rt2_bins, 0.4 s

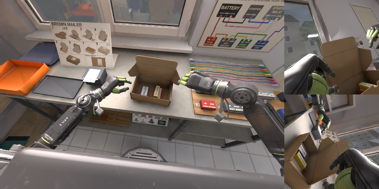R 453 -165 184, 66 23 -71, 7 93 37, 19, tips 15 22 124, 15 70 125, 7 44 75, -10 40 66, -21 39 60. L 452 119 137, 47 -70 -54, -53 27 -81, 10, tips 14 -28 124, 17 -63 127, 6 -43 72, -10 -41 63, -21 -39 58. Base. Head 6 56. Camera 92 7 593, 56 6 -83, 10 -100 0

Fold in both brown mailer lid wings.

0 128 128 128 128 128 128 221 128 131 128 128 125 128 128 128 127 128 128 128 128 129 127 136 134 136 168 102 104 203 128 127 128 127 129 128 128 128 128 128 128 130 128 128 128 128 128 128 128 128
